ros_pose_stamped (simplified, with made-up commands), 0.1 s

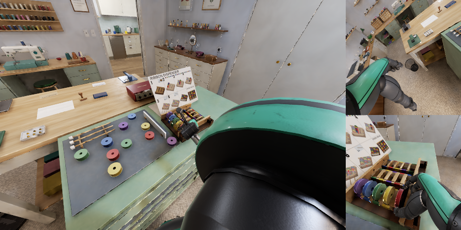R 372 -498 61, 60 -11 -79, -17 -98 0, 37, tips 15 11 124, 15 80 126, 6 45 63, -10 42 56, -22 42 51. L 396 451 455, 0 0 -100, -100 0 0, 96, tips 15 12 123, 21 -106 124, 4 -106 125, -13 -107 122, -28 -104 102. Base. Head -48 37. Camera 102 -64 562, 50 -59 -63, -74 -67 4
right_pose: {position: {x: 0.3717, y: -0.4978, z: 0.0608}, orientation: {x: 0.942, y: -0.082, z: 0.323, w: 0.031}}
right_gripper: {position: 0.0370}
right_thumb: {thumb_x: 0.0152, thumb_y: 0.0106, thumb_z: 0.1245}
right_index: {index_x: 0.0147, index_y: 0.0802, index_z: 0.1255}
right_middle: {middle_x: 0.0063, middle_y: 0.0451, middle_z: 0.0631}
right_ring: {ring_x: -0.0099, ring_y: 0.0420, ring_z: 0.0560}
right_little: {little_x: -0.0217, little_y: 0.0415, little_z: 0.0507}
left_pose: {position: {x: 0.3964, y: 0.4509, z: 0.4549}, orientation: {x: -0.707, y: 0.707, z: -0.001, w: 0.002}}
left_gripper: {position: 0.0960}
left_thumb: {thumb_x: 0.0151, thumb_y: 0.0120, thumb_z: 0.1231}
left_index: {index_x: 0.0211, index_y: -0.1057, index_z: 0.1242}
left_middle: {middle_x: 0.0040, middle_y: -0.1062, middle_z: 0.1253}
left_ring: {ring_x: -0.0125, ring_y: -0.1069, ring_z: 0.1215}
left_little: {little_x: -0.0281, little_y: -0.1044, little_z: 0.1022}
base: {forward: 0.0000, left: 0.0000, turn_left: 0.000}
head: {pan: -0.837, tilt: 0.647}

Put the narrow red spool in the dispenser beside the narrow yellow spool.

right_pose: {position: {x: 0.3717, y: -0.4979, z: 0.0609}, orientation: {x: 0.942, y: -0.082, z: 0.323, w: 0.031}}
right_gripper: {position: 0.0465}
right_thumb: {thumb_x: 0.0152, thumb_y: 0.0041, thumb_z: 0.1245}
right_index: {index_x: 0.0147, index_y: 0.0883, index_z: 0.1255}
right_middle: {middle_x: 0.0063, middle_y: 0.0446, middle_z: 0.0681}
right_ring: {ring_x: -0.0099, ring_y: 0.0415, ring_z: 0.0595}
right_little: {little_x: -0.0217, little_y: 0.0405, little_z: 0.0537}
left_pose: {position: {x: 0.3963, y: 0.4510, z: 0.4548}, orientation: {x: -0.706, y: 0.708, z: -0.001, w: 0.002}}
base: {forward: 0.0000, left: 0.0001, turn_left: 0.000}
